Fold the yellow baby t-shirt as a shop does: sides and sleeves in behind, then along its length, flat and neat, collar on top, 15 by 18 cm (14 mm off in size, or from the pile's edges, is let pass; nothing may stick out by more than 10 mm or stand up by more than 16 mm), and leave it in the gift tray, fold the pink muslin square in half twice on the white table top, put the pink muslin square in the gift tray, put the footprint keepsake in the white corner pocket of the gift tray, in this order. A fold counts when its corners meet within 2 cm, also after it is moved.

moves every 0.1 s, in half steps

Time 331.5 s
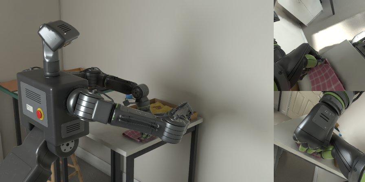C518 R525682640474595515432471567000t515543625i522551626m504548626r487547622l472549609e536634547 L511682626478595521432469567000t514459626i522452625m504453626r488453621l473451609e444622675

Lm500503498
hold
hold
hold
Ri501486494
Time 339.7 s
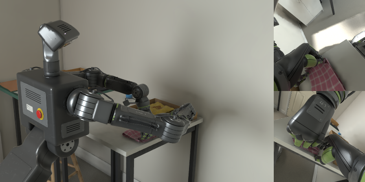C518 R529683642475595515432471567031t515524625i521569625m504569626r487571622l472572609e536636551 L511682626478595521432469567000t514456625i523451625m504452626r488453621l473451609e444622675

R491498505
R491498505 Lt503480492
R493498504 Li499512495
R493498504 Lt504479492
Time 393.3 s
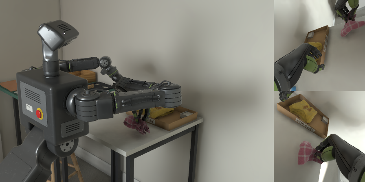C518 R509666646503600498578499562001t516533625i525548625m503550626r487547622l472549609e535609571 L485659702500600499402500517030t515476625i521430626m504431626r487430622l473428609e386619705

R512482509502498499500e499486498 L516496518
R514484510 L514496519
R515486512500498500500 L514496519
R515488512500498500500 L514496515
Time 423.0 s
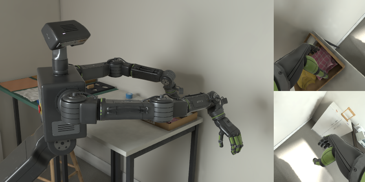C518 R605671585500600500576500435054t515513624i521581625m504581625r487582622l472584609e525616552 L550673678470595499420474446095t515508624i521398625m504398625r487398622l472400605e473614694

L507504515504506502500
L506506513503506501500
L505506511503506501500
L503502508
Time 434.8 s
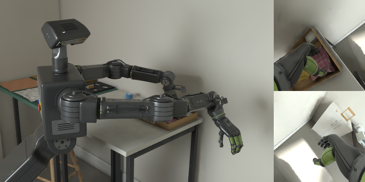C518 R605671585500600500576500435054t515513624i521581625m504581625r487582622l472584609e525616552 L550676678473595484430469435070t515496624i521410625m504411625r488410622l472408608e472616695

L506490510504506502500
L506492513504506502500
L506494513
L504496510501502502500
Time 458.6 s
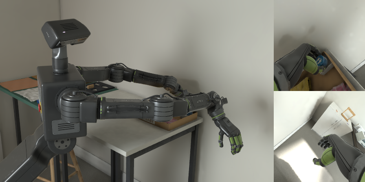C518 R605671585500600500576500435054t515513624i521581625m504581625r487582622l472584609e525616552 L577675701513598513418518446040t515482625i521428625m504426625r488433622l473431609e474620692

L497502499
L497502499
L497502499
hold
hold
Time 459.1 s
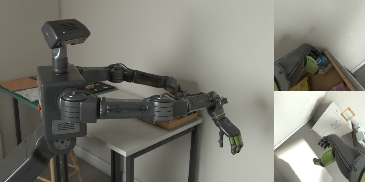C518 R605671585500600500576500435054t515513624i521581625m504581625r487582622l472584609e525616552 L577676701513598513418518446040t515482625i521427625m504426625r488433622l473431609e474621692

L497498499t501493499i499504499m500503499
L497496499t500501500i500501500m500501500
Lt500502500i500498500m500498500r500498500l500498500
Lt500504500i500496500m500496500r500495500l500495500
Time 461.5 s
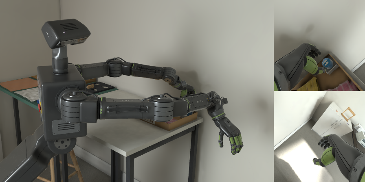C518 R605671585500600500576500435054t515513624i521581625m504581625r487582622l472584609e525616552 L575664701512599512416517448051t515486625i521420625m504420626r488420622l473418609e471614696

L456476509497510502500
L450476510497510502500
L444478511498508504500
L441480511498508504500
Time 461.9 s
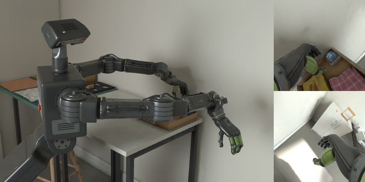C518 R605671585500600500576500435054t515513624i521581625m504581625r487582622l472584609e525616552 L563659704511599508412514454051t515486625i521420625m504420626r488420622l473418609e462612706

L441482511497510502500e449486539
L441484511497510502500
L441486511498510504500
L441486511500510504500
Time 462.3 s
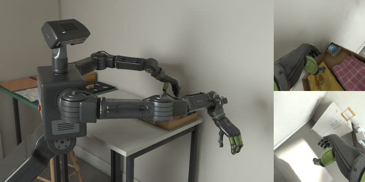C518 R605671585500600500576500435054t515513624i521581625m504581625r487582622l472584609e525616552 L550656706510599506409511461051t515486625i521420625m504420626r488420622l473418609e450609714

L439488512499510503500
L437488513498510504500
L436488514498510504500
L433488513498510504500
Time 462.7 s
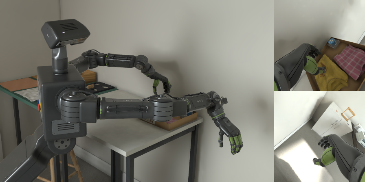C518 R605671585500600500576500435054t515513624i521581625m504581625r487582622l472584609e525616552 L536654710508600504406509468051t515486625i521420625m504420626r488420622l473418609e436609720

L431490514499510503500
L431490514499510503500
L431490514498510504500
L431490514499510506500
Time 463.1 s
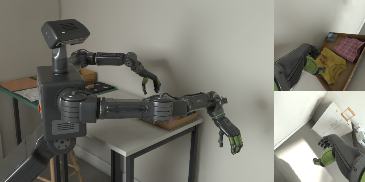C518 R605671585500600500576500435054t515513624i521581625m504581625r487582622l472584609e525616552 L521652713506600503403507475051t515486625i521420625m504420626r488420622l473418609e421610724

L430490513500510504500
L430492513499508503500
L431492514499508503500
L431492514498508504500
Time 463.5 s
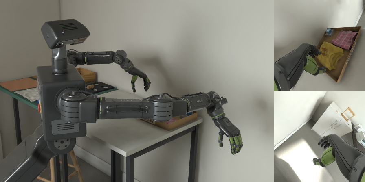C518 R604671585500600500576500435054t515513624i521581625m504581625r487582622l472584609e525616552 L506651717504600502402505482051t515486625i521420625m504420626r488420622l473418609e407611725

L433494513498508504500
L433494513499508503500
L436494514499508503500
L437496513499508503500
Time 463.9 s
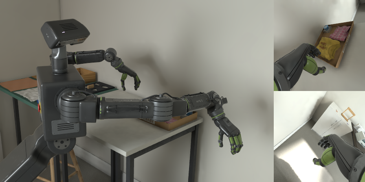C518 R604671585500600500576500435054t515513624i521581625m504581625r487582622l472584609e525616552 L492650720503600501401503488051t515486625i521420625m504420626r488420622l473418609e392612723

L439498512499506503500
L444496511499506503500
L448496511499506503500
L450498510499504503500
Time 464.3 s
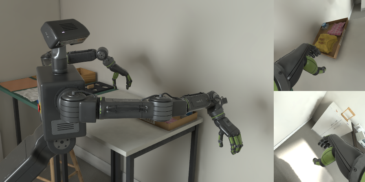C518 R604671585500600500576500435054t515513624i521581625m504581625r487582622l472584609e525616552 L480650723501600500400501492051t515486625i521420625m504420626r488420622l473418609e381612719

Re498500504 L453498508499504503500e464512484
L459498506
L477496505500502500500
hold
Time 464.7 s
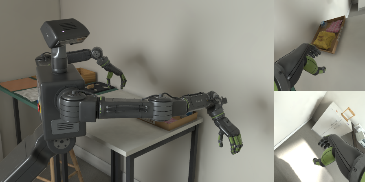C518 R604671585500600500576500435054t515513624i521581625m504581625r487582622l472584609e525616553 L473650724501600500400501494051t515486625i521420625m504420626r488420622l473418609e374614716

hold
hold
hold
L498498497
hold
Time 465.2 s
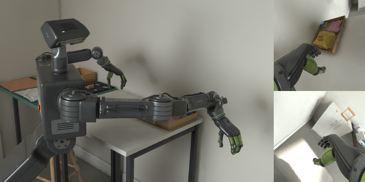C518 R604671585500600500576500435054t515513624i521581625m504581625r487582622l472584609e525616553 L473650725500600500400500494051t515486625i521420625m504420626r488420622l473418609e375614716

hold
hold
hold
hold
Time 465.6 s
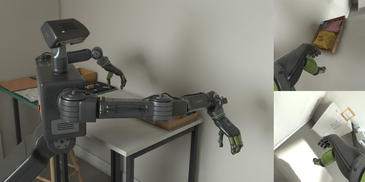C518 R604671585500600500576500435054t515513624i521581625m504581625r487582622l472584609e525616553 L473650724500600500400500494051t515486625i521420625m504420626r488420622l473418609e375614716

hold
hold
hold
hold
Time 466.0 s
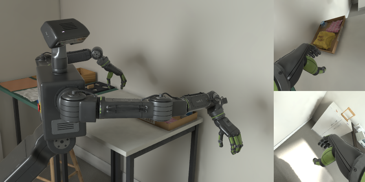C518 R604671585500600500576500435054t515513624i521581625m504581625r487582622l472584609e525616553 L473650724500600500400500494051t515486625i521420625m504420626r488420622l473418609e375614716

done
